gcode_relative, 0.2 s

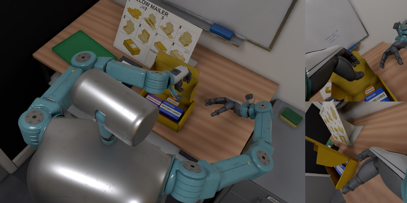R 543 -253 864, -47 85 -23, 80 31 -51, 96, tips 15 -12 123, 21 105 124, 4 106 125. L 510 -122 1011, 25 -23 -94, -93 20 -30, 28, tips 15 -25 124, 21 -67 125, 4 -68 125. Base. Camera -240 -212 1991, 53 15 -83, 34 -94 4

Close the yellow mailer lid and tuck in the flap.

T1 G91 G1 X8.2 Y11.7 Z-2.5 A2.2 B6.6 C-3.6 S96.0
T2 G91 G1 X17.6 Y-4.0 Z21.3 A0.2 B1.7 C0.2 S29.9
T2 M100 (thumb) 0.0 4.6 1.2
T2 M100 (index) 0.0 -4.5 0.3
T2 M100 (middle) 0.0 -2.9 0.3
